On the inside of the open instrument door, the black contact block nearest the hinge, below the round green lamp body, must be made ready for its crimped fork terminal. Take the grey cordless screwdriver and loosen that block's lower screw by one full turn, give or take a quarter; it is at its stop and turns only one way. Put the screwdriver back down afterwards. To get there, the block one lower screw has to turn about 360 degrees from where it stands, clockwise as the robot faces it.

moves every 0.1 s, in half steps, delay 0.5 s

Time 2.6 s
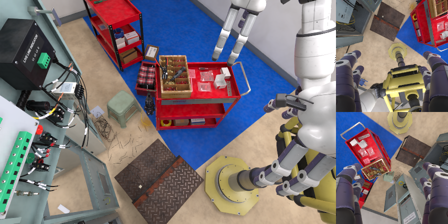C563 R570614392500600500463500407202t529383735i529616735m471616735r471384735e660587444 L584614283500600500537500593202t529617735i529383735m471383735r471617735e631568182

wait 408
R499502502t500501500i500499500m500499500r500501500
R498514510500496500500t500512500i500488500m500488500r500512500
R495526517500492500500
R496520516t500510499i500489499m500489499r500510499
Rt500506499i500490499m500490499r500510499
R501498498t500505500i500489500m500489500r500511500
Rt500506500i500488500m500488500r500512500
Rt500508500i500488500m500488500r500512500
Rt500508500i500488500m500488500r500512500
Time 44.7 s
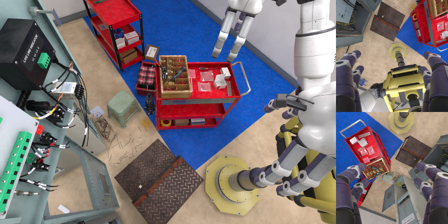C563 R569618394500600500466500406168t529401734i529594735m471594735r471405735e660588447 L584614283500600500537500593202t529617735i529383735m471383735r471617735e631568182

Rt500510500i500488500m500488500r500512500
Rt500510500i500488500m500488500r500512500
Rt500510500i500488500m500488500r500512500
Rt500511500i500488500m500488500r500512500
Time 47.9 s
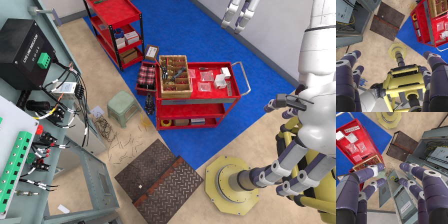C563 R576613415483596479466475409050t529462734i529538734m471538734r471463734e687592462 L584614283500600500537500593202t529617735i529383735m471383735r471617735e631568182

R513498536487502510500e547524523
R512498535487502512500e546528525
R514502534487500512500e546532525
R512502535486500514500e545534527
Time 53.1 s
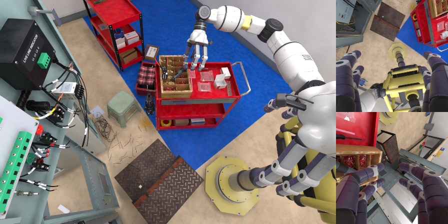C563 R559729454489568427533434433050t529462734i529538734m471538734r471463734e685684500 L584614283500600500537500593202t529617735i529383735m471383735r471617735e631567182

R486512503513490505500e481480494
R485510505513490505500e479476494
R486512507516490504500e483476493
R485508509516492504500e483474493
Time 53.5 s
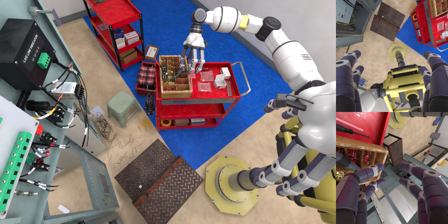C563 R555734453493575434542442430050t529462734i529538734m471538734r471463734e679680499 L584614283500600500537500593202t529617735i529383735m471383735r471617735e631568182

R489506511514492503500e483474493
R490504513514490503500e481474492
R490504513516490504500e488472493
R490502513516492504500e490474494
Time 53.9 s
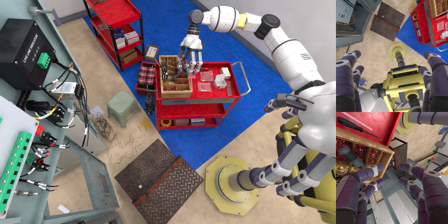C563 R552738454495580441550451429050t529462734i529538734m471538734r471463734e673675497 L584614283500600500537500593202t529617735i529383735m471383735r471617735e631568182

R491500516514492502500e486478492
R492500519514492502500e486476492
R492500519512492503500e492472493
R492496519512494503500e494474493
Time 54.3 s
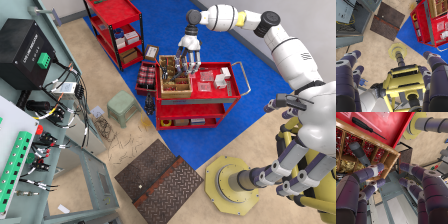C563 R549740457497586449557459428050t529462734i529538734m471538734r471463734e669670496 L584614283500600500537500593202t529617735i529383735m471383735r471617735e631568182

R494496519512494503500e490478494
R497496518513494501500e494478493
R496494520513494501500e494478493
R496494520512494503500e496476494
